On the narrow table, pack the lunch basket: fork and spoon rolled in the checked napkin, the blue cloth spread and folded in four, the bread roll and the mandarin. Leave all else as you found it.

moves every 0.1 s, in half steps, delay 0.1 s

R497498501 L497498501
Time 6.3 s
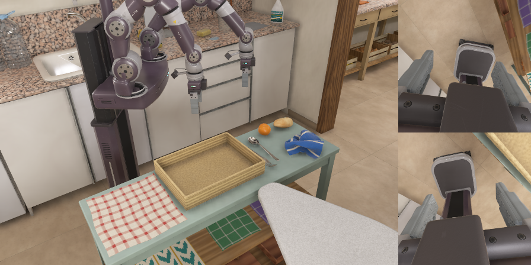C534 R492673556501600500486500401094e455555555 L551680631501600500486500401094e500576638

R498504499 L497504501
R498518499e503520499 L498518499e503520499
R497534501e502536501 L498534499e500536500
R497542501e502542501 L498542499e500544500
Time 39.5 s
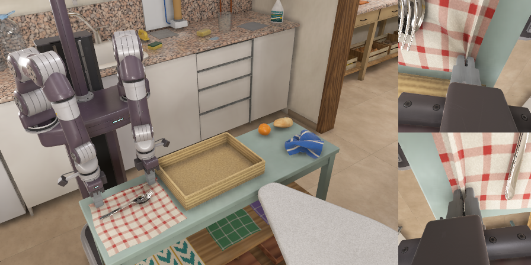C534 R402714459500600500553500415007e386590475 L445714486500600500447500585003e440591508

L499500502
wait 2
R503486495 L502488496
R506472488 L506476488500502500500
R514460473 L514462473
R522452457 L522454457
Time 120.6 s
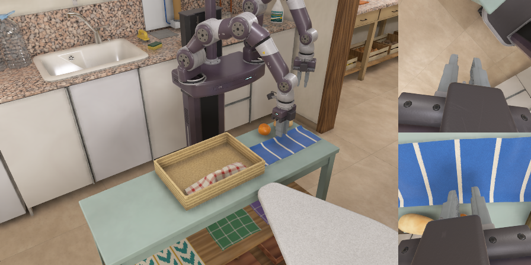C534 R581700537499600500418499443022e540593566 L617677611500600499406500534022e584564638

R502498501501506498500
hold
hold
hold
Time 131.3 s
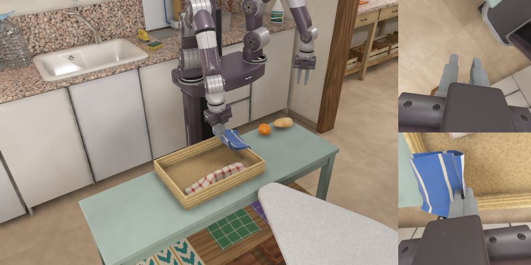C534 R512688517509599506416511447003e497576555 L617676612500600500405500531022e584564638

R450558470510500480500
R452554471510500480500
R456548473510502480500
R458542476510502480500
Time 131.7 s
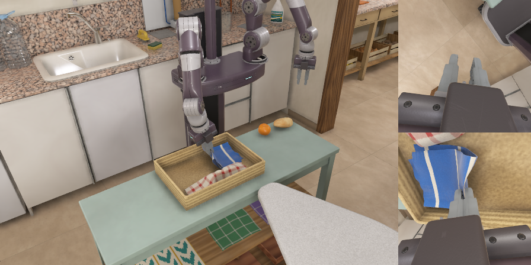C534 R501701510523596515419528449003e487589542 L617676612500600500405500531022e584564638

R464534479509500482500
R474524484506500488500
R484514492504500493500
R492506498502500496500
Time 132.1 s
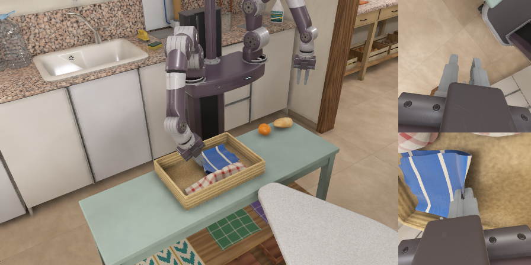C534 R493710505536590523423543452003e477602534 L617676612500600500405500531022e584564638

hold
hold
hold
hold
hold
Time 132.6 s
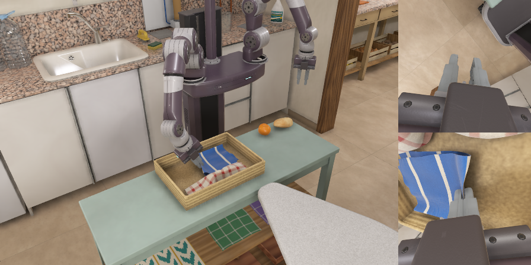C534 R492710504537590523424544453003e476603533 L617676612500600501405500531022e584564638

hold
hold
hold
R499498502500500500520
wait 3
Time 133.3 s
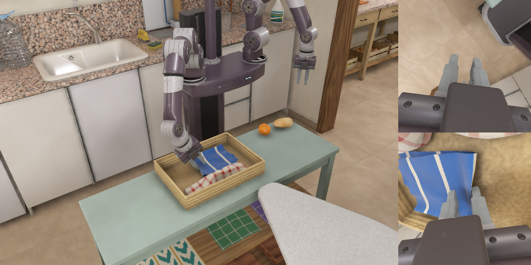C534 R492710504537590523424544453023e476603533 L617676612500600501405500531022e584564638

R499496502
R494486499499500502500
R489472494495500504500
R484452492492500512500
R484434496489496517500
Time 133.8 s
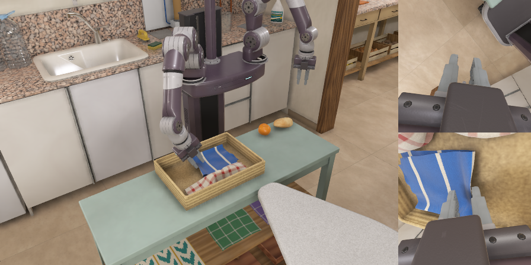C534 R490706503535591521422540452023e476601534 L617676612500600501405500531022e584564638

R509434514485488519500
R537446533485480519500
R565460554485474517500
R584472568485468517500 L501500503
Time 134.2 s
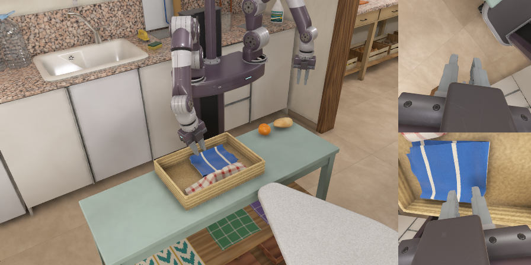C534 R497693509518598512425521437023e486582547 L617676612500600501405500531022e584564638

R590478574485464517500
R592480575485462515500
R592482575487462511500
R593484573490458511500
